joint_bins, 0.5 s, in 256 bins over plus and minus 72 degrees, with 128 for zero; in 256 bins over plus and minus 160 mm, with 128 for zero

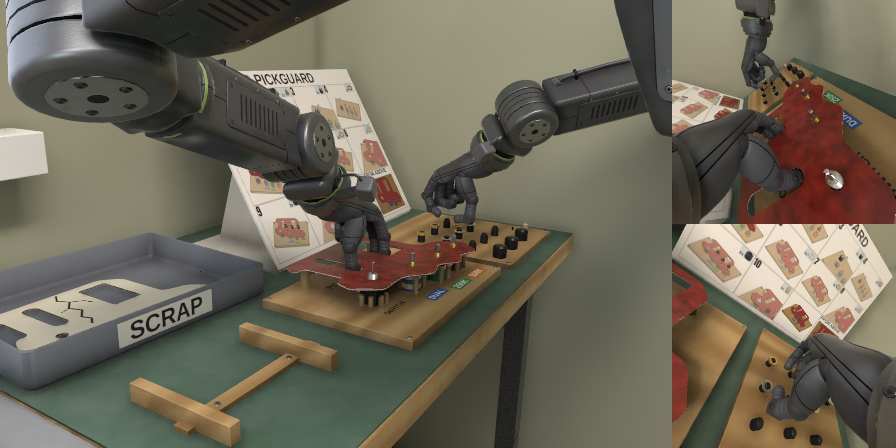R joints 61 53 -87 104 30 -51 65, 549 -204 34, 7 1 -100, 99 11 7, 14, tips 14 20 90, 14 58 91, 5 36 62, -8 34 55, -18 33 50. L joints 70 33 -100 92 84 -28 -10, 487 4 18, -6 -13 -99, -40 91 -10, 42, tips 12 -14 104, 19 -71 105, 5 -66 105, -9 -36 47, -18 -35 43. Torso joints 792. Base. Camera -68 461 273, 78 -57 -26, -59 -81 1

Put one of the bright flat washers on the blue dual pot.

128 128 128 128 128 128 128 45 128 128 128 128 128 128 128 128 128 128 128 128 128 128 128 135 125 125 133 112 117 144 190 128 135 128 128 125 128 128 122 128 128 130 133 127 129 131 128 128 128 128
